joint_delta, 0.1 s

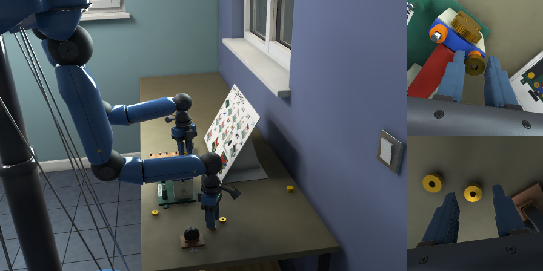R joints 15 1 88 0 -89 -151, 431 -313 43, 1 0 -100, -70 -71 -1, 43. L joints -23 16 85 0 -101 -57, 494 34 132, 0 0 -100, 99 16 0, 27. Torso joints 786. Base. Camera -75 -1279 868, 41 81 -42, 89 -46 -3

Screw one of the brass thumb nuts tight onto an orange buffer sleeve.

R499500499500500501500 L516485521498496484499 B500500500
